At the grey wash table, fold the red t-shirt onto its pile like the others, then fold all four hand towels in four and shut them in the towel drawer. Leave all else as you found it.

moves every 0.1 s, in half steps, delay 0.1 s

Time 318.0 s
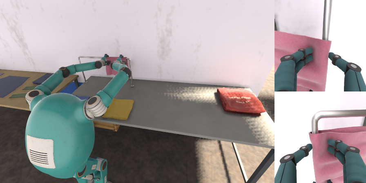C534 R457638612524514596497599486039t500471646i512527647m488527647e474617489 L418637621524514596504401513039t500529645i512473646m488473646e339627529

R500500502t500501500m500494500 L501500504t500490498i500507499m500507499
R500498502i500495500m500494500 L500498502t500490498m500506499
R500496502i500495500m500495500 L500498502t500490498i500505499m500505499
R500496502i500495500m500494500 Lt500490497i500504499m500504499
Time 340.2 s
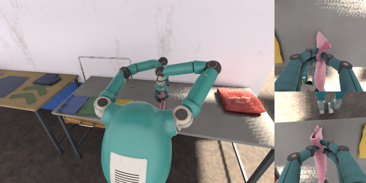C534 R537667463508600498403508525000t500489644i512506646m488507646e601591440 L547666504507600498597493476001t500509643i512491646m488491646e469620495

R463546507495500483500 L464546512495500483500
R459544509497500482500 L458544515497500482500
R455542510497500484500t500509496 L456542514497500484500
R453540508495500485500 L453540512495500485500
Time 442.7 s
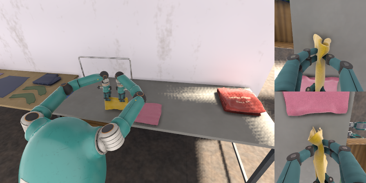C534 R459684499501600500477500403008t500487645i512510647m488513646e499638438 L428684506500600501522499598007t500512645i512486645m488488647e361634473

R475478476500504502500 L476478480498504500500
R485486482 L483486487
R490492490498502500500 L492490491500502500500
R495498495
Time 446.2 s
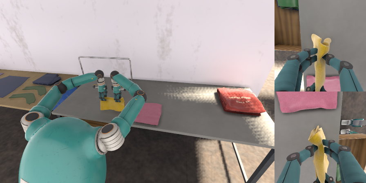C534 R452681493501600500476500403008t500487645i512510647m488513646e500636438 L421682500500600500524500597007t500512645i512486645m488488647e351633474

R465500476 L465500476
R461502472 L461500472
R456502467 L458502467
R453502462 L453502464
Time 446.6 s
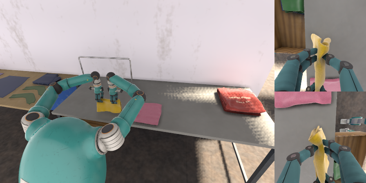C534 R444682486501600500475500403008t500487645i512510647m488513646e498637438 L413682494500600501524499597007t500512645i512486645m488488647e340633473

R450502458 L450502460
R448504456 L448502456
R447506454500500502500 L447504452498500502500
R449506452e487500504 L451506452
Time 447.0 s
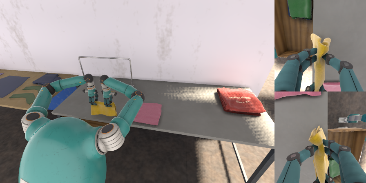C534 R434683478501600500476500403008t500487645i512510647m488513646e495639440 L402682485500600501524499597007t500512645i512486645m488488647e327633470

R453506451 L455506453
R457506451 L457506453
R461508452 L461508452
R465508453 L467508451
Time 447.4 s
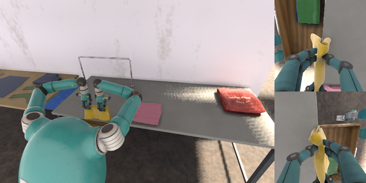C534 R423684466500600500476500403008t500487645i512510647m488513646e492639441 L391684473500600500524500597007t500512645i512486645m488488647e317633466

R467512451498500500500 L469512451
R469518449496500501500 L469518449496502501500
R471524448494500501500 L471522448494502501500
R473530448492500503500 L471528450492500503500
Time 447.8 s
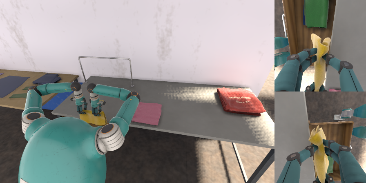C534 R416687456500600499476499403008t500487645i512510647m488513646e488642442 L385687463499600499525502597007t500512645i512486645m488488647e310633463

R473532450492500503500 L473532452490500504500
R476534453490498502500 L478534453490500502500
R478536457490498502500 L478536457490500502500e486510490
R481538461490500504500 L481536461490500502500t500489495e488510492
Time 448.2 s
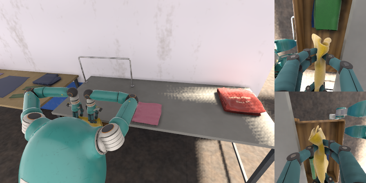C534 R411695445498600492476492403008t500487645i512510647m488513646e485649443 L380694452498600492524508597007t500511645i512486645m488488647e305636460

R488538468489502504500 L486536466489500504500e493516497
R491538471487500504500 L491538471489500504500
R494542475485500505500 L494542475484500503500
R494544477482500503500 L494544477482500503500
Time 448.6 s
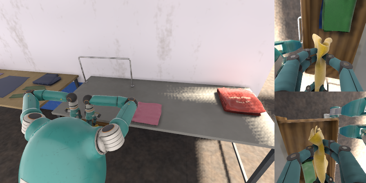C534 R408704436495598482476481405008t500487644i512511647m488514646e484656441 L376704444495598482524519595007t500511644i512486645m488488647e304641460

R495546481482500503500 L494546479481500505500
R495546485483500505500 L495546483481500505500
R498544488485500505500 L498544488485500505500
R499540494489500504500e503522491 L499540496490500502500
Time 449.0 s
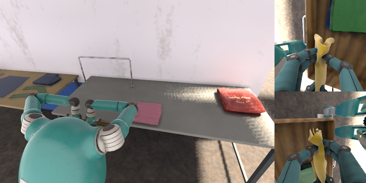C534 R407715432492595469477468408007t500488644i512511647m488514646e485665439 L375714440491594468523533592007t500511644i512486646m488487648e306648460

R501536504492500503500 L500536502492500501500
R504534511494500501500 L502534510494500501500
R505530515496500501500 L503532516
R505528519 L503530520498500500500
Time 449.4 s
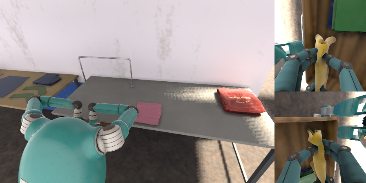C534 R407721434491593465478463410007t500488644i512511647m488514646e485668438 L376721441491593464523537590007t500510644i512486646m488487648e307653460

R505528519 L503528520
R506528521 L505526519502500500500
R506526521504500499500 L506526521504500499500
R506526521508500499500 L504526524508500499500
